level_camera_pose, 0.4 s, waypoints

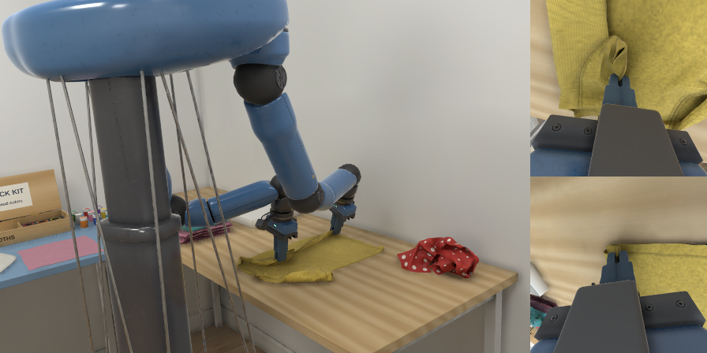R 204 538 1622, -18 91 36, 54 40 -74, 5. L 7 534 1394, -9 99 13, 58 16 -80, 4. Base. Camera 1368, -1 20 98, 100 7 0
R551635656482591536554540426005 L502634598491599513558516420004 B500500500

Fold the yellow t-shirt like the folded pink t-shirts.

R551635655482591537554540426007 L502635598490599513558516420000
